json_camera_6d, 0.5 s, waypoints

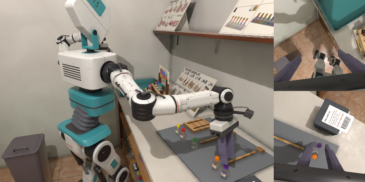R 361 267 676, 16 97 16, -80 22 -56, 40. L -291 -217 1383, 1 93 36, 99 4 -14, 128. Base. Camera 1407, -1 -93 -36
{"right": {"position": [0.361, 0.267, 0.676], "rotation": [0.577, 0.034, -0.816, -0.800, 0.225, -0.557], "gripper": 0.040}, "left": {"position": [-0.291, -0.217, 1.383], "rotation": [0.149, -0.359, 0.922, 0.989, 0.042, -0.144], "gripper": 0.128}, "base": [0.000, 0.000, 0.000]}

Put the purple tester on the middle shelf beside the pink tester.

{"right": {"position": [0.361, 0.298, 0.689], "rotation": [0.577, 0.027, -0.816, -0.800, 0.224, -0.557], "gripper": 0.034}, "left": {"position": [-0.291, -0.217, 1.383], "rotation": [0.149, -0.359, 0.922, 0.989, 0.042, -0.144], "gripper": 0.128}, "base": [0.000, 0.000, 0.000]}
